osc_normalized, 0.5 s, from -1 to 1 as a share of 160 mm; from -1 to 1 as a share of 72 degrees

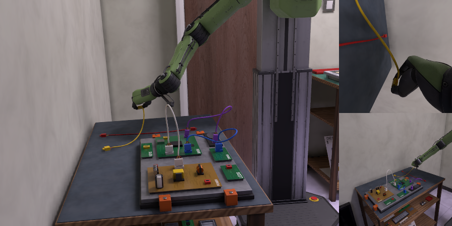R 102 -700 864, -77 -17 -62, 17 -98 6, 5, tips 11 32 124, 15 60 126, 7 45 62, -10 43 56. Base. Camera 1671 -613 1271, -96 3 -27, 4 100 -5

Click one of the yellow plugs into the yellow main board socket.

[-0.001, 0.001, -0.330, 0.000, 0.000, 0.000, 1.00, -0.007, 0.005, 0.001, 0.004, 0.006, 0.006, 0.000, 0.000, 0.000, 0.000, 0.000, 0.000, 0.000, 0.000, 0.000]
